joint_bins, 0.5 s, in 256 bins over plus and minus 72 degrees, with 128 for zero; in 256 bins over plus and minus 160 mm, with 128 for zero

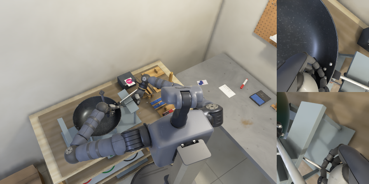R joints 59 7 -69 53 101 -83 31, 471 73 109, -89 31 -33, 45 51 -73, 0, tips 17 41 106, 19 56 107, 7 45 63, -11 43 56, -22 42 51. L joints 26 67 -37 125 68 -63 124, 458 198 177, 13 -86 -50, -43 -50 75, 0, tips 18 -36 106, 19 -54 107, 7 -45 62, -10 -43 56, -22 -42 51. Torso joints 729. Base. Camera -417 386 1478, 58 -22 -78, -33 -94 2

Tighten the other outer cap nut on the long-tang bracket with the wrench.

132 116 128 102 133 114 117 0 128 128 128 128 128 128 128 128 128 128 128 128 128 128 128 124 130 128 130 123 136 124 0 128 128 128 128 128 128 128 128 128 128 128 128 128 128 128 128 128 128 128
